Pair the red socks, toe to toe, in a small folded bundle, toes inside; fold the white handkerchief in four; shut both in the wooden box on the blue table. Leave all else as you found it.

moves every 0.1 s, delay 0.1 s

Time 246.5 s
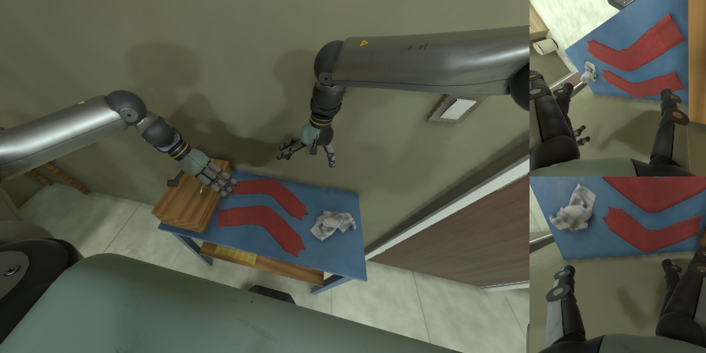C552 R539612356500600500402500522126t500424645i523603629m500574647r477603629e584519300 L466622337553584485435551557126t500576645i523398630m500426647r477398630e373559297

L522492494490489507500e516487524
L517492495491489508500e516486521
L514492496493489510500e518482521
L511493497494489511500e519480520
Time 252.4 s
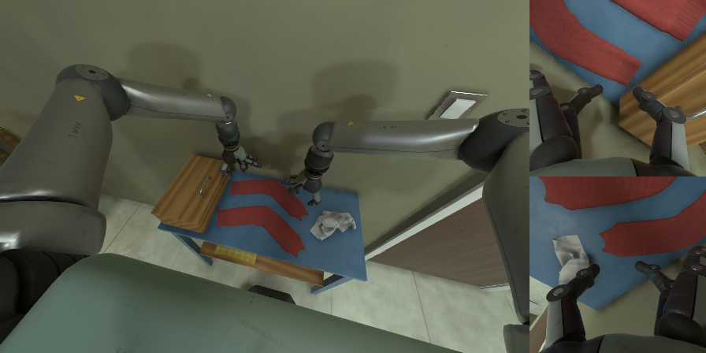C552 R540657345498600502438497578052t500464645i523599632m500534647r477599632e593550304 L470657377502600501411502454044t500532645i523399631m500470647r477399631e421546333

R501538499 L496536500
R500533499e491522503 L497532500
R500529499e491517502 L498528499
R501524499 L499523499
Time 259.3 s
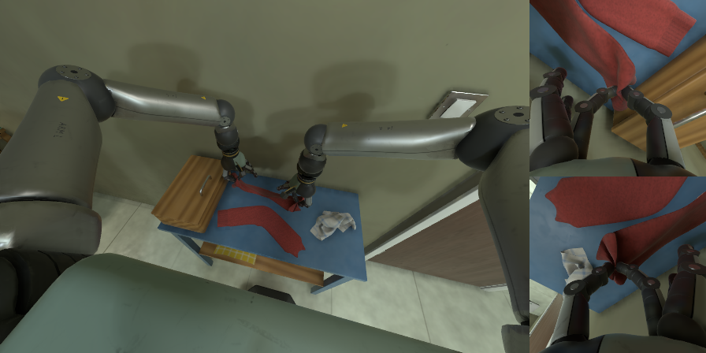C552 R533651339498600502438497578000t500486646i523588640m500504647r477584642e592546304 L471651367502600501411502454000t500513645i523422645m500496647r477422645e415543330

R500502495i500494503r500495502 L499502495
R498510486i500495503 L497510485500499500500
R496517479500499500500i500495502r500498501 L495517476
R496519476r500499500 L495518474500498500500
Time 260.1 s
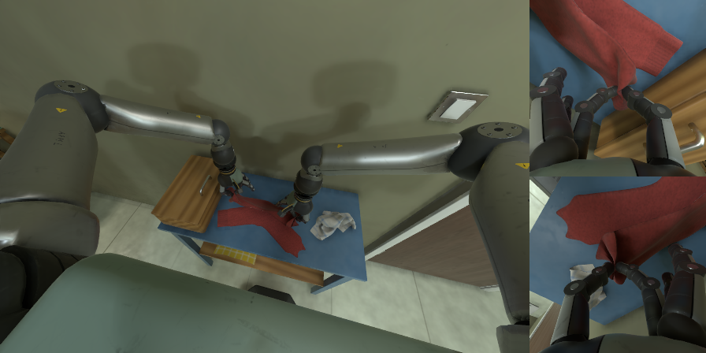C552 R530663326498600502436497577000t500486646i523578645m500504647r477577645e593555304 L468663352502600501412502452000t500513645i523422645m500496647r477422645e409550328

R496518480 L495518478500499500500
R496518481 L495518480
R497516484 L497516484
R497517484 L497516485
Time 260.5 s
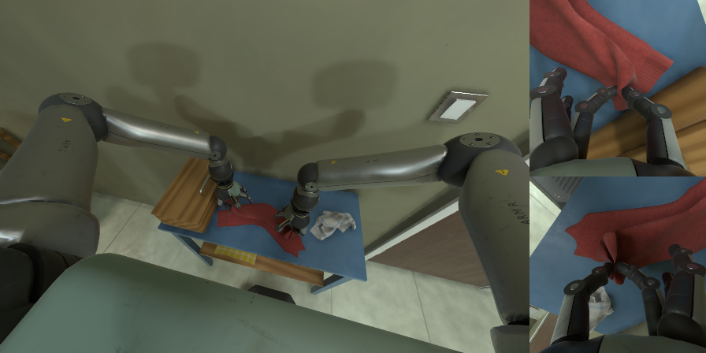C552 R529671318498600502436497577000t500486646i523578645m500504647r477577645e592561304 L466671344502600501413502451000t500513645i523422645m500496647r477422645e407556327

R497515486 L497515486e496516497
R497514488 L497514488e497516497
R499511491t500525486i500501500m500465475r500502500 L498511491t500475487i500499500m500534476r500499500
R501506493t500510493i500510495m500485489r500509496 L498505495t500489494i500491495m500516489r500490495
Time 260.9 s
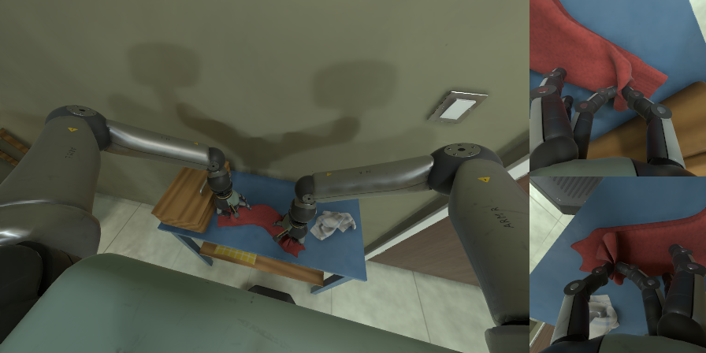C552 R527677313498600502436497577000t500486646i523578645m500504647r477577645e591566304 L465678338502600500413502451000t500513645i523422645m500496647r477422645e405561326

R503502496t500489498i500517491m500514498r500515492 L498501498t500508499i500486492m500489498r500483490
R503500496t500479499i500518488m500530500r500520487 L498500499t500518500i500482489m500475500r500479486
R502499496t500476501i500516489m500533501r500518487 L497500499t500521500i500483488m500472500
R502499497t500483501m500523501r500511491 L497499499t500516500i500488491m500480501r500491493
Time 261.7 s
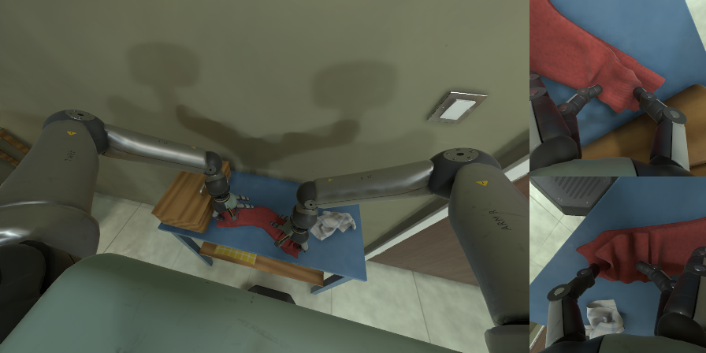C552 R529678310498600502436497577053t500464645i523601631m500535646r477602629e593566303 L462679338502600501413502451045t500532645i523397629m500470646r477397629e403561325

R503500496i500504496 L498499499t500493499i500504504m500510498r500506505
R502499496 L498499498t500492499i500507506m500511498
R502499496 L498499498i500507506m500506499r500506505
R503500497 L497499499i500506505r500506505
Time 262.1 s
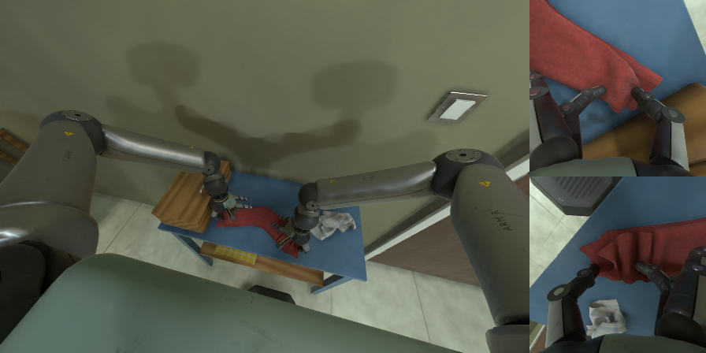C552 R530678309498600502436497577052t500465645i523600631m500534647r477602629e594566303 L461679337502600500413502451031t500527644i523402633m500479645r477402633e402561324

R503500497 L497499499t500498500m500500501r500506505
R503499496 L498499499i500501500m500499501r500504503
R503499496 L498499498t500500501i500498498r500498499
R502500496 L498499498i500496497r500495496
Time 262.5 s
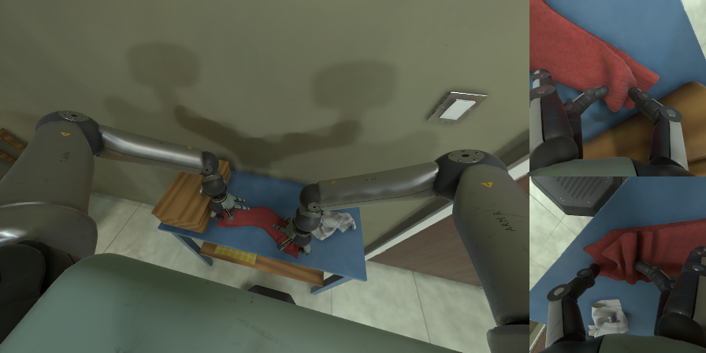C552 R531679308498600502436497577052t500465645i523600631m500534647r477602629e595566302 L460679337502600500413502451028t500524644i523407637m500479646r477408638e401561324

R502500497 L498495499i500494495m500499501
R502501498501500500500 L500483499i500494495r500494495
R501501498501500501500 L502472499i500495496r500495496
R501502498 L502468498t500503500i500493494m500497500r500493494
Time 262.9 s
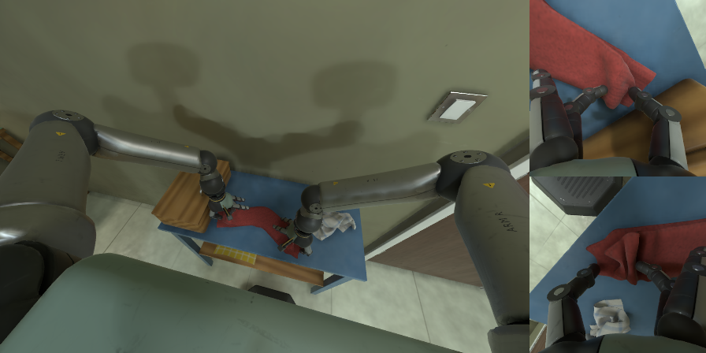C552 R532679307498600503436496577052t500464645i523600631m500534647r477602629e596567302 L460674337502600501413502451030t500525645i523405635m500477647r477404635e399558322

R501502499 L501468498t500506500i500492493m500493500r500493494e496482499
R501502499501500500500e499499501 L501468499t500507500i500496496m500493500r500496496
R501502499m500499500 L501474499t500505500i500497497
L502485499
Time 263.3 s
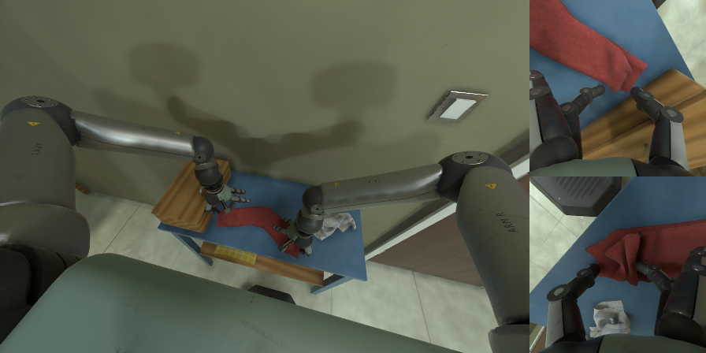C552 R531679307497600504436495576052t500465645i523600631m500535646r477602629e596566302 L460660337502600501413502451041t500530645i523400631m500471647r477398630e396551321

L501496499500500501500i500497498
hold
hold
hold
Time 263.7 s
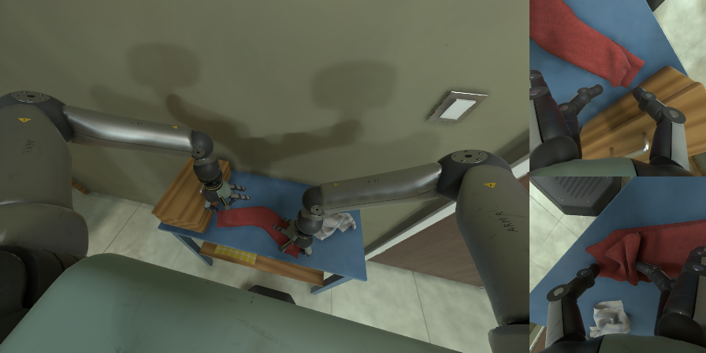C552 R531679307497600504436495576052t500464645i523600631m500535646r477602629e596566302 L460659337501600501413502451044t500532645i523398630m500470647r477397629e397550322

hold
R501501499t500501501i500502498m500498501
R500500500t500505500m500495500
R499501501
R499501502t500505500m500495500
R499501502t500505500i500503497m500495500
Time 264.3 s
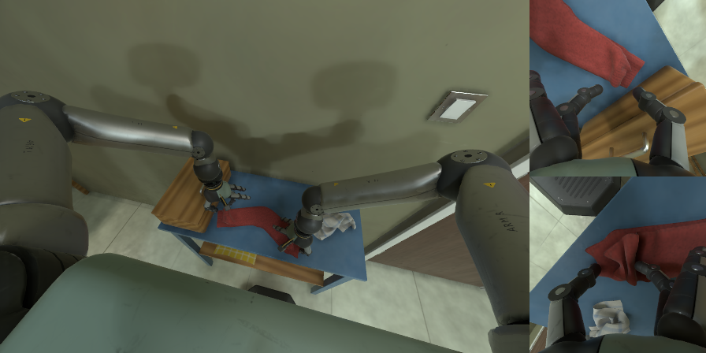C552 R531679308497600504436495576047t500467645i523599632m500532647r477602629e595566302 L460659337501600501413502451044t500532645i523398629m500470647r477397629e397550322

R498501501t500505500m500495500
R498501501t500505500m500495500
R498501502t500505500m500495500
Rt500505500m500495500
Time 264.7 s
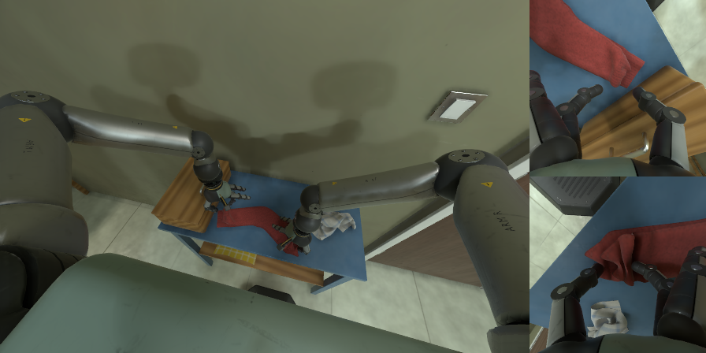C552 R530679309497600504436495577038t500471645i523599633m500527646r477602629e594566303 L460659337501600501413502451044t500532645i523398629m500470647r477397629e397550322

R499501501t500505500m500495500
R499501501t500505500m500496500
R498501501t500505500m500496500
R498501501t500505500m500496500
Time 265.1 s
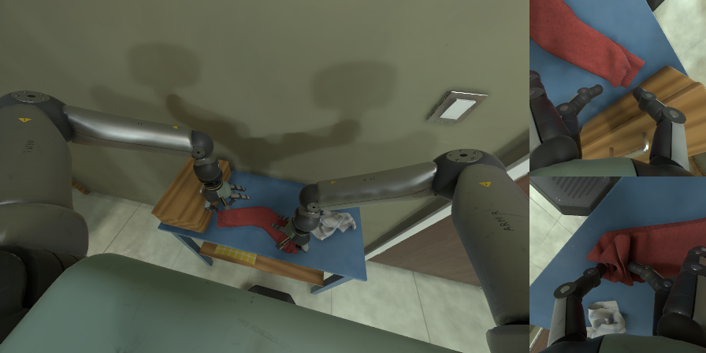C552 R529679310497600504436495576029t500476645i523599633m500522646r477602629e594566303 L460659337501600501413502451044t500532645i523398629m500470647r477397629e397550322

R499501502t500505500m500496500
R499501502t500505500m500496501
R499500501t500505500m500497501
R499500501t500505500m500497501
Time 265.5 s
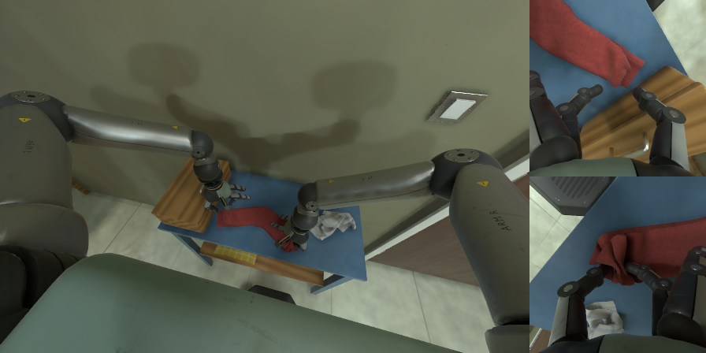C552 R529679311497600504436495576019t500481645i523599633m500517646r477602629e593566303 L460659337501600501413502451044t500532645i523398629m500470647r477397629e397550322

R499501501t500505500m500496500
R498501501t500505500m500496500
R498501501t500505500m500496501
R499501501t500505500m500497501
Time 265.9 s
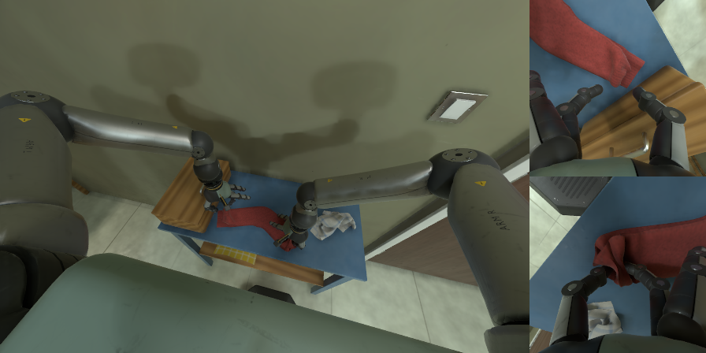C552 R528679312497600504436495576009t500486645i523599633m500512646r477602629e592567304 L460659337501600501413502451044t500532645i523398629m500470647r477397629e397550321

Rt500505500m500497501
R500501500t500505500m500496501
Rt500506499m500496500
R500500500t500503499m500499500
R498493502t500512494i500502498m500485493r500498502
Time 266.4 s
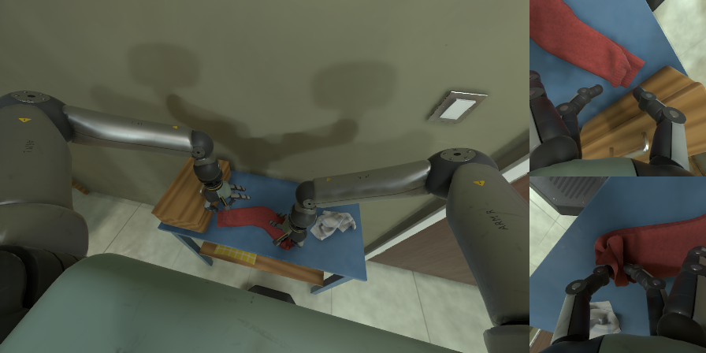C552 R527679313497600504436495576003t500488646i523599633m500509647r477602629e592566304 L460659337501600501413502451044t500532645i523398629m500470647r477397629e397550322

R494486506t500521489i500499500m500472484r500496504
R492481508t500527485i500496503m500464476r500494505
R492480509i500495504r500494505
R491480509i500496503m500465477r500494505e494486504
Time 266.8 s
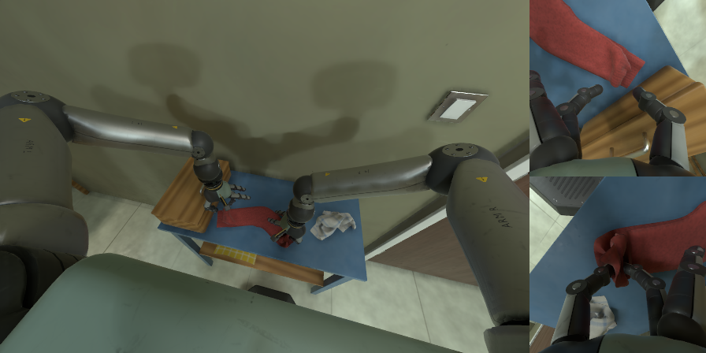C552 R525673315497600504436495576001t500490645i523593637m500508646r477598633e590562305 L460659337501600501413502451044t500532645i523398629m500470647r477397629e397550321

R491481510r500494505e493486504
R490481511i500498501r500493505e491488504
R490482512r500494504e490489504
R494489507i500498501e495492502
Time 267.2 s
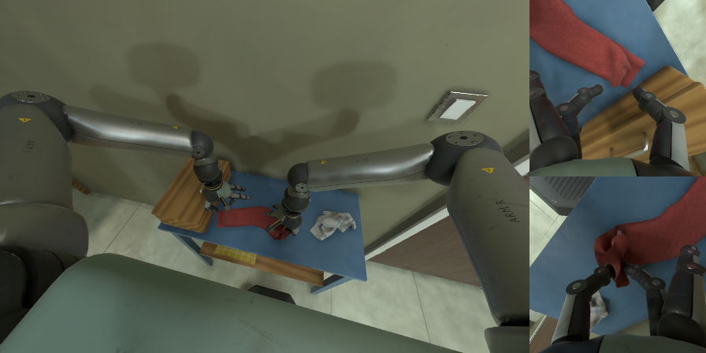C552 R520665320497600504436495577001t500490645i523590640m500509646r477591639e586557307 L460659337501600501413502451044t500532645i523398629m500470647r477397629e397550321

R498495502i500496502r500496502
Ri500495503r500496502
Ri500495503r500495503
Ri500495502r500495503
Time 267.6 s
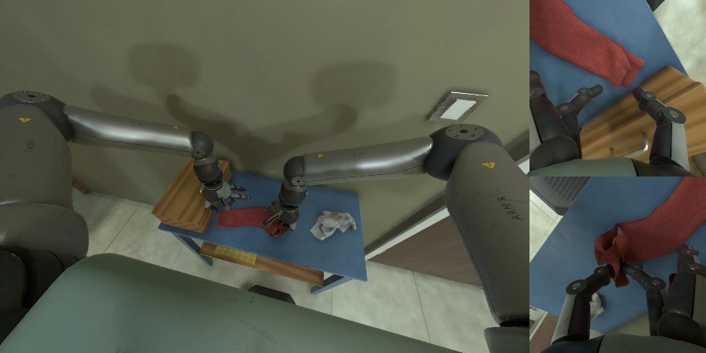C552 R519663322497600504436495576001t500490645i523585642m500509646r477586642e585556307 L460659337501600501413502451044t500532645i523398629m500470647r477397629e397550321

Ri500497501
R501500499i500498501r500498501
R501500500i500496502
hold
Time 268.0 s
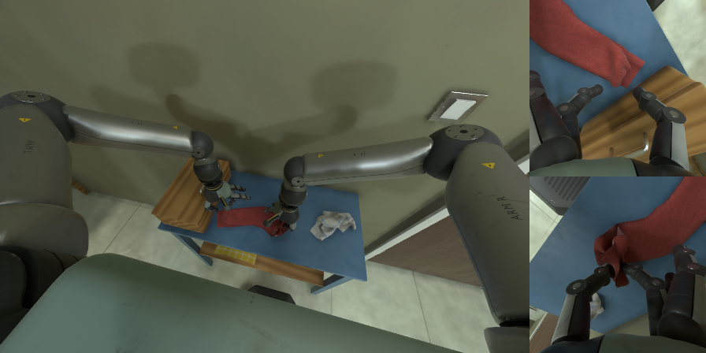C552 R519663322497600504436495576001t500490645i523581644m500509646r477581644e585556307 L460659337501600501413502451044t500532645i523398629m500470647r477397629e397550321

Ri500497501r500499500
hold
Rr500499500
R496500504500497500500r500498501
R489501513499494499500r500497501
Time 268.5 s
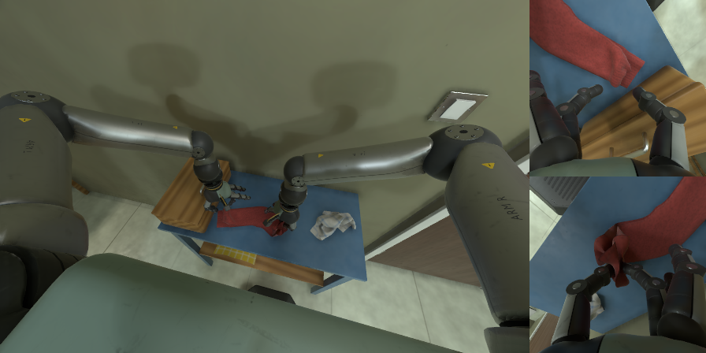C552 R519664323497600504434495575001t500490645i523578645m500509646r477580644e584556307 L460659337501600501413502451044t500532645i523398629m500470647r477397629e397550321

R484504518498492498500
R482506517498491498500
R484509513498491498500
R485511509499492499500
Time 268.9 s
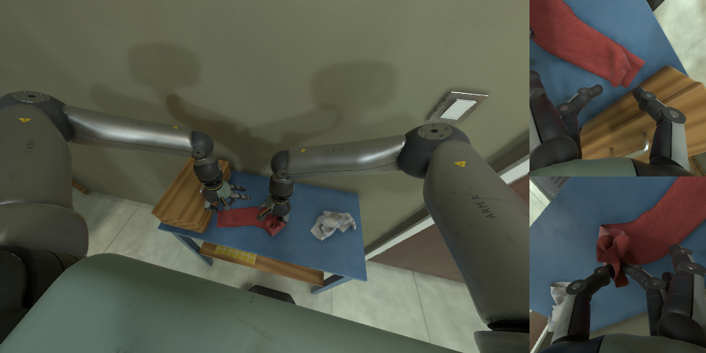C552 R512667330500600500425500567001t500490645i523578645m500508646r477577645e573558309 L460659337501600501413502451044t500532645i523398629m500470647r477397629e397550321

R487513506500493500500
R488514505501493500500
R488515504501493500500
R486515503500493500500
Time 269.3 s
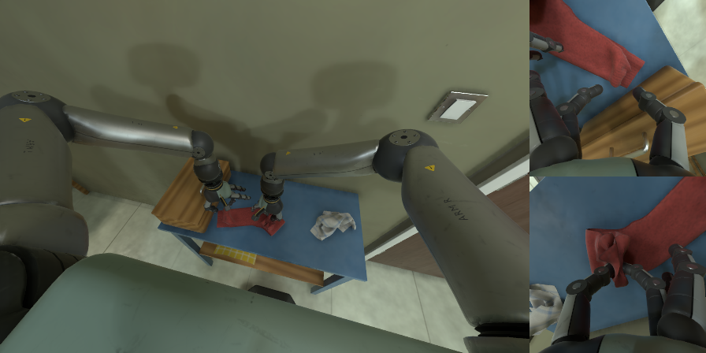C552 R506673333500600500419500558001t500490645i523578645m500508646r477577645e564562310 L460659337501600501413502451044t500532645i523398629m500470647r477397629e397550321

R490512502500494500500t500523487i500502499m500469481r500503499
R496505501t500509494i500512494m500486492r500512494
Rt500492499i500514492m500506499r500518490
Rt500486500i500518489m500514501r500521486
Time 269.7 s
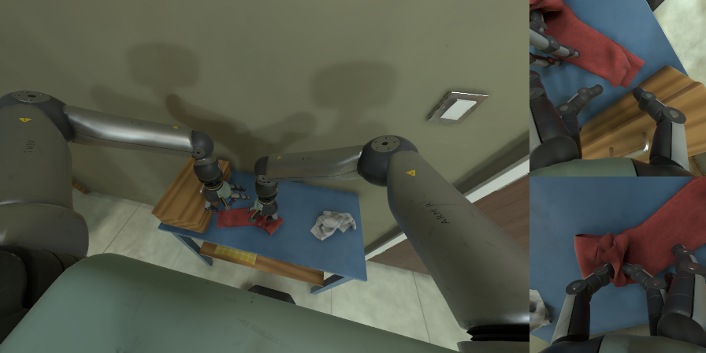C552 R503676334500600500416500554003t500488645i523587641m500509645r477587640e561564310 L460659337501600501413502451044t500532645i523398629m500470647r477397629e397550321

Rt500485500i500514490m500516501r500513491
R500499499i500511491r500509493
Rt500495500m500505500
Rt500499500m500501500
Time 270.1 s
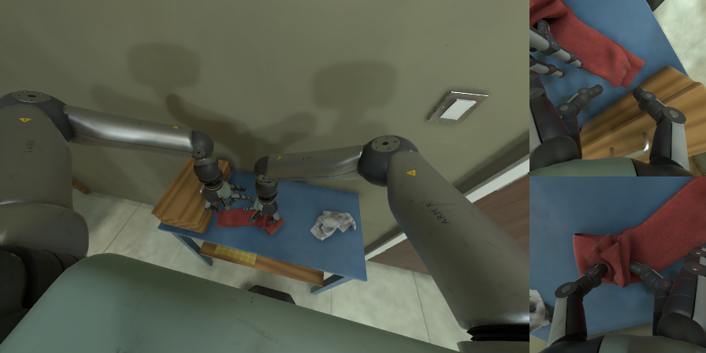C552 R503676334500600500416500554031t500475645i523599633m500524646r477602630e561564310 L460659337501600501413502451044t500532645i523398629m500470647r477397629e397550321

R502491498i500502498m500499500e503492500
R504477498e507482501
R506466498e511477501
R507464497500498500500i500502498e512478501
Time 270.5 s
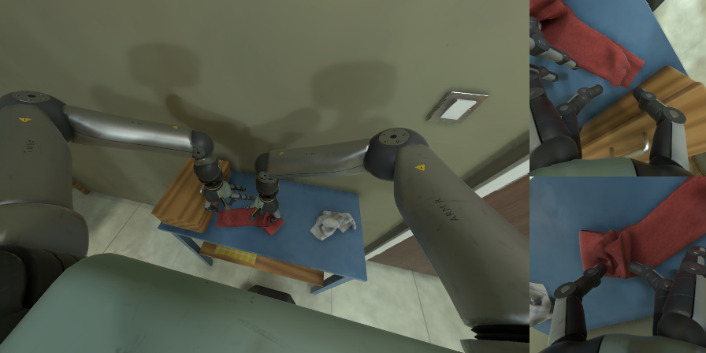C552 R504668333500600500416500554031t500475645i523597634m500523646r477602630e564558310 L460659337501600501413502451044t500532645i523398629m500470647r477397629e397550321

R511467497500494500500t500497500m500503500e514477500
R518471497500489500500e518477498
R527475497500481500500e526475496
R536480495499474500500t500499500e530477494
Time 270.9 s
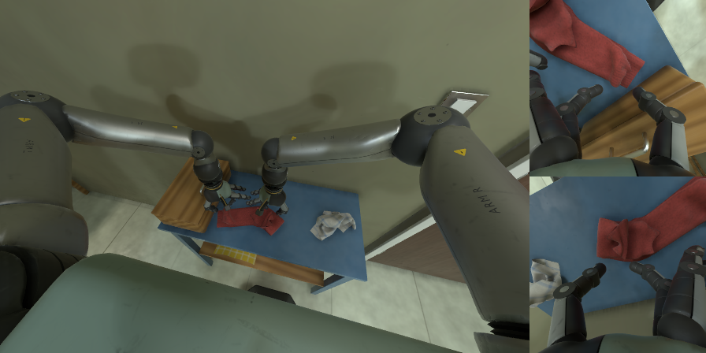C552 R512654333500600501408500539035t500473645i523596635m500526646r477602630e573546309 L460658337501600501413502451044t500532645i523398629m500470647r477397629e397550321

R543483495499469500500e534475491
R547485495500466500500
R546486495500465500500
R545486495500464500500
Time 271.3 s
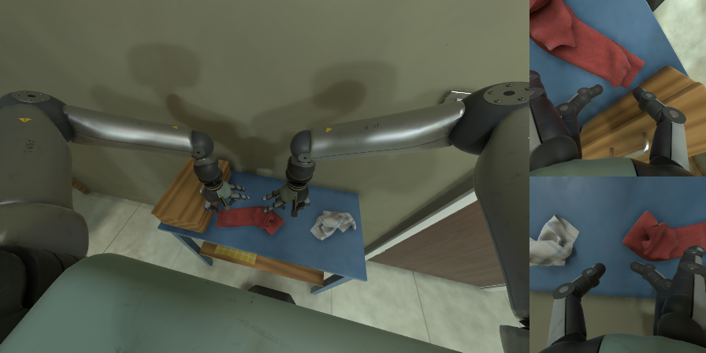C552 R530648331499600501400500490036t500472645i523596635m500526646r477602630e588537304 L460658337501600501413502451044t500532645i523398629m500470647r477397629e397550321

R543489495500464499500
R541491496500465499500e523481485
R538494496499465500500e518483486
R534497497500465500500e520494487
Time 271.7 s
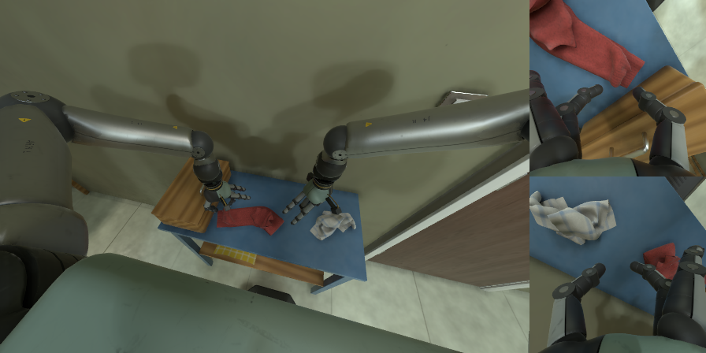C552 R548645330500600500419500441036t500472645i523596635m500526646r477602630e599529297 L460659337501600501413502451044t500532645i523398629m500470647r477397629e397550321

R533499498500464500500e523502487
R533499498500464500500e523506487
R532499498500465499500e523508487
R531499498500465499500e524511486
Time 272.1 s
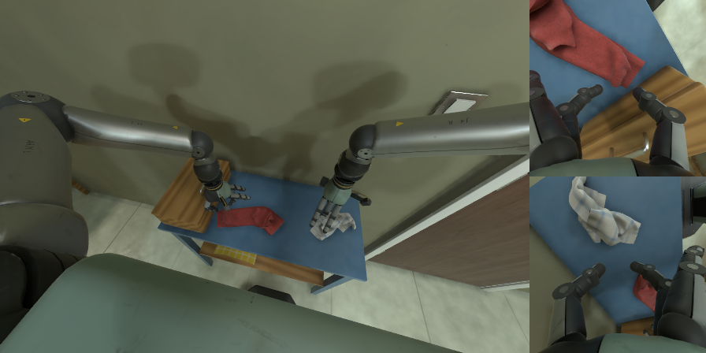C552 R562645330500600500461500408036t500472645i523595635m500526646r477602630e610530291 L460659337501600501413502451044t500532645i523398629m500470647r477397629e396550321

R531500498500465500500e522507485
R532500498500464500500e520507485
R532499499501464500500e520509484
R531499498501464500500e519510484
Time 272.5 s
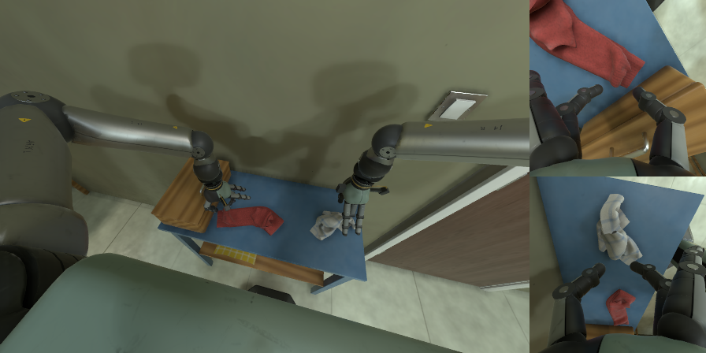C552 R575645330499600500512500401036t500472645i523595635m500526646r477602630e620533284 L460659337501600501413502451044t500532645i523398629m500470647r477397629e396550321

R524499498500472500500e512505489
R512500498500486499500
hold
hold
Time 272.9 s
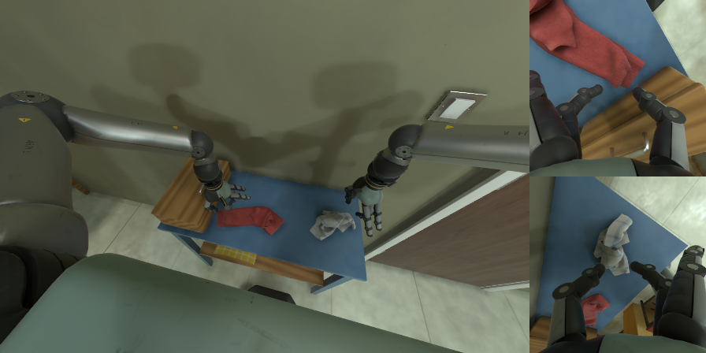C552 R582645329500600500537500407036t500472645i523595635m500526646r477602630e623534281 L460658337501600501413502451044t500532645i523398629m500470647r477397629e396550321

R499499500500500500500
hold
hold
L499514499500501500500
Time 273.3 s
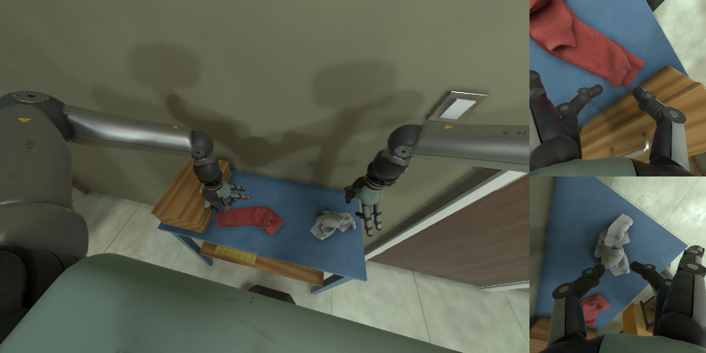C552 R582645330500600500537500407036t500472645i523595635m500526646r477602630e623534281 L460658337501600501413502451044t500532645i523398629m500470647r477397629e396550321

L497529500500502500500
L496533500500502500500
L498528501501502499500
L499523500
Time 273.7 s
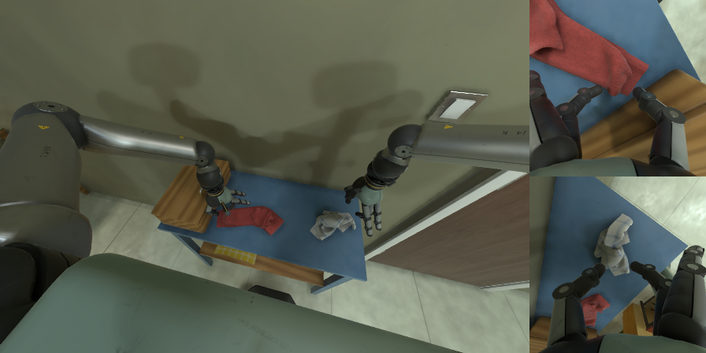C552 R582645330500600500537500407036t500472645i523595635m500526646r477602630e623534281 L459671338502600501411502454044t500532645i523398629m500470647r477397629e398557322

L499519499
L500515499e506507503
L500512499e506505503
L500507500
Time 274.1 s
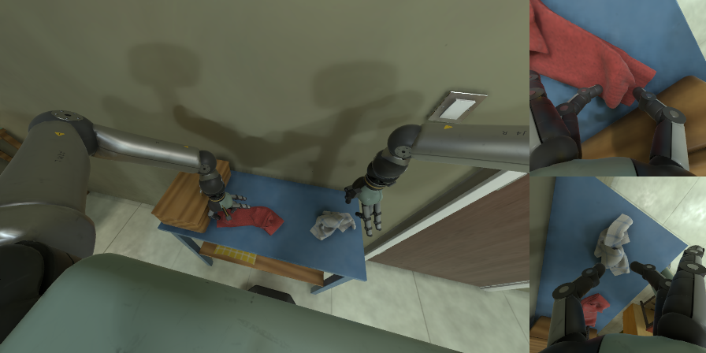C552 R581645330500600500537500407036t500472645i523595635m500526646r477602630e623534281 L459679338502600501411502454044t500532645i523398629m500470647r477397629e400561323

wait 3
R500499499 L500501499
L500502499
hold
Lm500499501
hold
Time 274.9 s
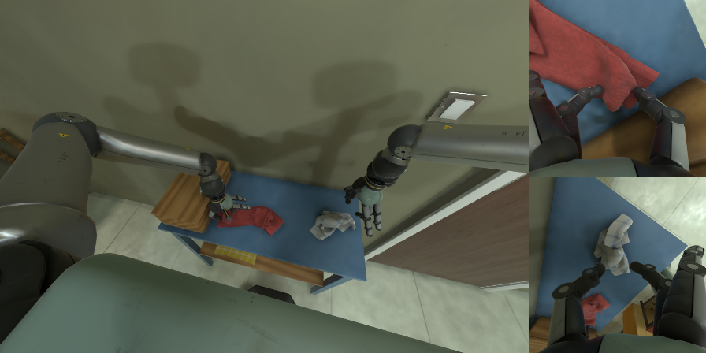C552 R582645330500600500537500407036t500472645i523595635m500526646r477602630e623534281 L459679338502600501411503454043t500532645i523398629m500471646r477397629e400561323

Lm500498501
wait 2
Lt500498501m500500501
L501501499t500495500m500504500
L502501499
L503502499t500495500m500505500
L503502499t500495500
L503501499t500495500m500504501
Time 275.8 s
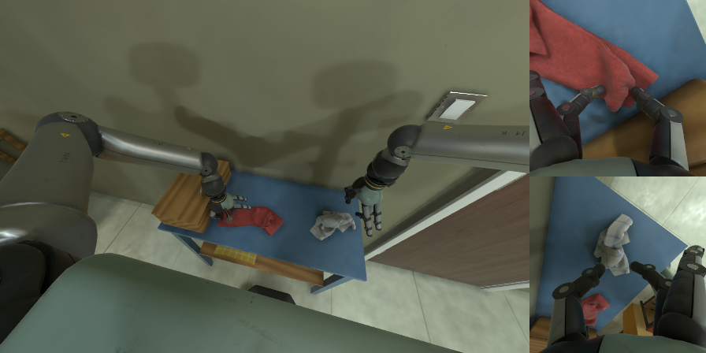C552 R582645330500600500537500407036t500472645i523595635m500526646r477602630e623534281 L460680338502600502411503454034t500527645i523398629m500475646r477397629e401562324

L503501499t500495500m500504501
L503501499t500495500m500504501
L503501498t500495500m500504501
L503502498t500495500m500504500
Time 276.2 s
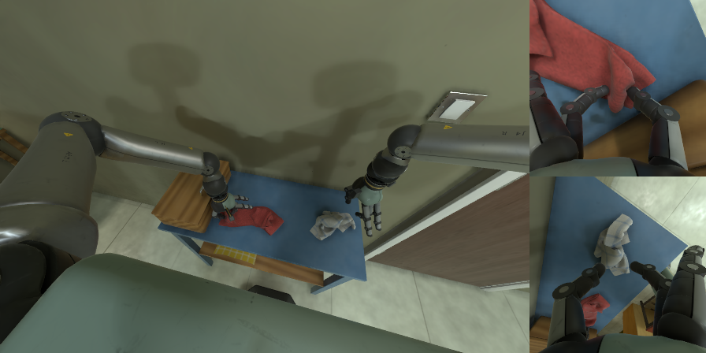C552 R582645330500600500537500407036t500472645i523595635m500526646r477602630e623534281 L461679338502600502411503454023t500522645i523398629m500481646r477397629e402562324

L503502499t500495500m500504500
L502501499t500495500m500504501
L503501499t500495500m500503501
L503501499t500495500m500503501
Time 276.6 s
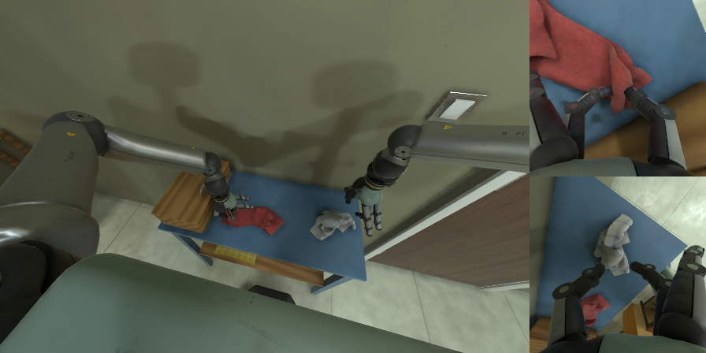C552 R582645330500600500537500407036t500472645i523595635m500526646r477602630e623534281 L463679339502600502411503454013t500517645i523398629m500486646r477397629e403562325

L503502498t500495500m500504501
L503501498t500495500m500503501
L502501498t500495500m500503501
Lt500494500m500504501
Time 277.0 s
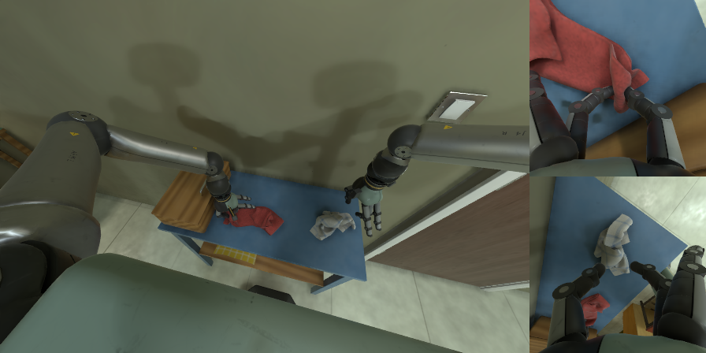C552 R582645330500600500537500407036t500472645i523595635m500526646r477602630e623534281 L464679339502600502411503454006t500514646i523398629m500490646r477397629e404562326

L501502499t500498499m500504500
Lt500494498m500506498r500500501
L501501498t500483493i500504504m500520490r500504503
L506493499t500475487i500506505m500531480r500506505
L513484500t500472485i500506505m500535477r500509507
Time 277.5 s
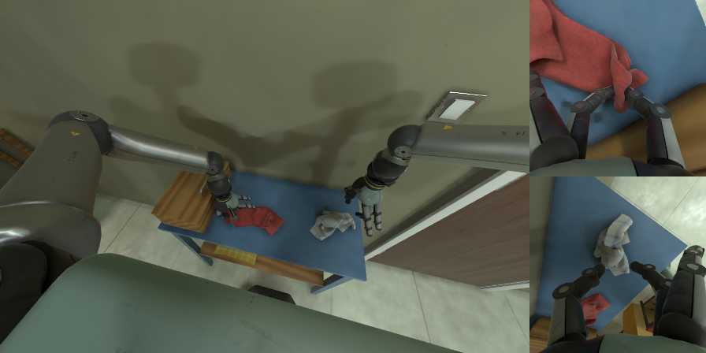C552 R582645330500600500537500407036t500472645i523595635m500526646r477602630e623534281 L464679339502600501411502454002t500512646i523399631m500492646r477400631e405562326

L517479501500502500500t500474485i500506505r500506505
L518478501500504501500i500506505r500503502e514488508
L519479501500508501500i500507505r500501501e517487509
L520480501500511501500r500501501e519488509
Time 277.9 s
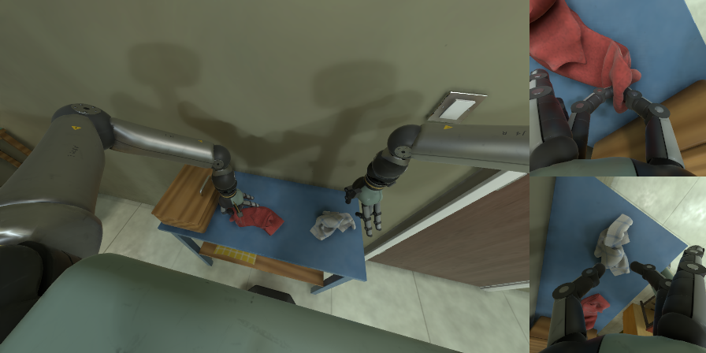C552 R581645330500600500537500407036t500472645i523595635m500526646r477602630e623535281 L472671339502600501409502458001t500511645i523406637m500493646r477410639e410558329

L520480501499515501500r500503502e521487509
L519481502499516501500i500504503r500502501
L512488501500510501500i500505503
L504496499500503501500i500504502
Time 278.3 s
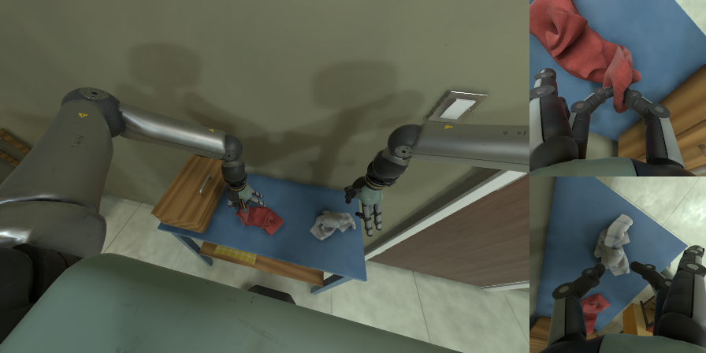C552 R581645330500600500537500407036t500472645i523595635m500526646r477602630e623534281 L480663340500600500403501478000t500511645i523411640m500493646r477414642e417552332

Li500501500
Li500501500
Li500503502
Li500505502
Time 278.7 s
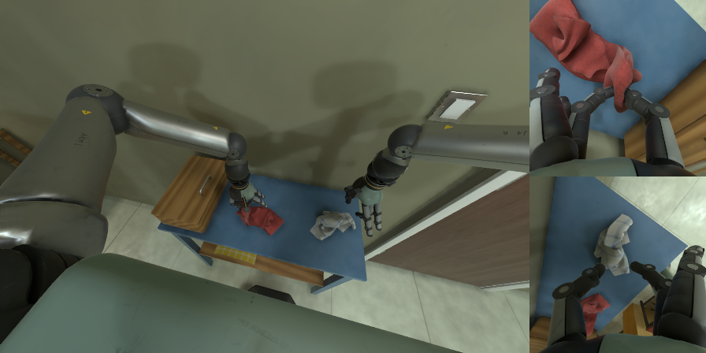C552 R581645329500600500537500407036t500472645i523595635m500526646r477602630e623534281 L480662340500600500402500478000t500511645i523415642m500493646r477416643e418552332

L499500500
Li500502501
Li500503501
hold
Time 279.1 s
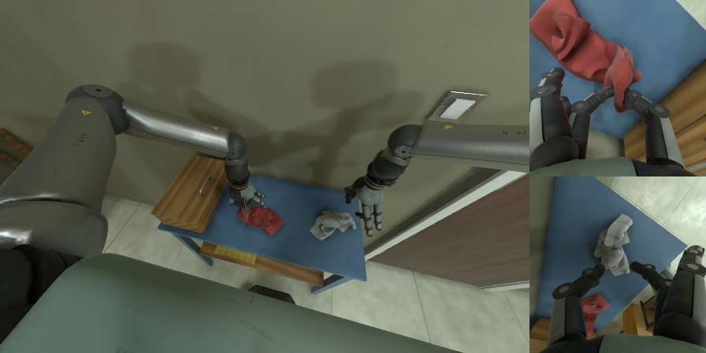C552 R581645329500600500537500407036t500472645i523595635m500526646r477602630e623534281 L480663341500600500402500478000t500511645i523421645m500493646r477416643e417552332

hold
L509491499500506500500
L518483498500512500500
L523481498500514500500
L523482497500515500500
